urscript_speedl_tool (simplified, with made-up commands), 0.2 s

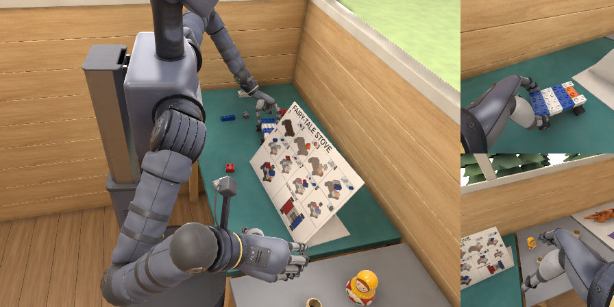R 117 580 393, 24 71 66, 94 0 -34, 96, tips 15 -12 123, 21 106 124, 4 106 125, -13 107 122, -28 104 102. L 208 889 1214, 7 85 -52, -99 2 -11, 57, tips 16 -13 125, 24 -86 125, 7 -86 125, -10 -43 56, -22 -42 51. Base. Camera 1723, 3 67 74, 100 -5 0

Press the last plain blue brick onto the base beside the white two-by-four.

right: speedl(in_tool([0.000, 0.000, 0.000, 0.00, 0.00, 0.00]), a=5)
right: rq_move(0)
right: set_thumb([0.000, 0.000, 0.000])
right: set_index([0.000, 0.000, 0.000])
right: set_middle([0.000, 0.000, 0.000])
right: set_ring([0.000, 0.000, 0.000])
right: set_little([0.000, 0.000, 0.000])
left: speedl(in_tool([0.000, 0.010, 0.001, 0.05, 0.00, -0.07]), a=5)
left: rq_move(142)
left: set_thumb([0.000, 0.000, 0.000])
left: set_index([0.000, 0.000, 0.000])
left: set_middle([0.000, 0.000, 0.000])
left: set_ring([0.000, 0.000, 0.000])
left: set_little([0.000, 0.000, 0.000])
set_base([0.000, 0.000, 0.00])
